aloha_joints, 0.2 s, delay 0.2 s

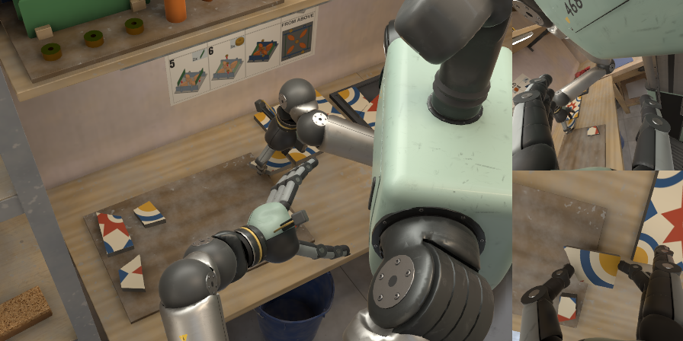R joints -24 6 13 130 45 -97 72, 324 -401 76, 20 -13 -97, -56 -83 -1, 64, tips 0 -45 145, 23 87 141, 0 37 147, -23 78 145. L joints 35 38 -40 136 -71 32 107, 203 -26 371, -63 -74 -25, -53 64 -56, 126, tips 0 76 145, 23 -74 147, 0 -74 147, -23 -74 147. Torso joints 917. Camera 207 640 1190, 10 -66 -74, -99 -16 0
[0.609, 0.657, -0.701, 2.366, -1.236, 0.562, 1.860, 1.00, 0.000, 0.076, 0.145, 0.023, -0.074, 0.147, 0.000, -0.074, 0.147, -0.023, -0.074, 0.147, -0.420, 0.099, 0.219, 2.266, 0.787, -1.686, 1.249, 0.51, 0.000, -0.045, 0.145, 0.023, 0.087, 0.141, 0.000, 0.037, 0.147, -0.023, 0.078, 0.145, 0.917]

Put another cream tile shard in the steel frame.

[0.609, 0.657, -0.702, 2.365, -1.237, 0.562, 1.859, 1.00, 0.000, 0.076, 0.145, 0.023, -0.074, 0.147, 0.000, -0.074, 0.147, -0.023, -0.074, 0.147, -0.542, 0.063, 0.413, 2.295, 0.940, -1.683, 1.436, 0.39, 0.000, -0.035, 0.144, 0.023, 0.087, 0.141, 0.000, 0.022, 0.145, -0.023, 0.078, 0.145, 0.917]
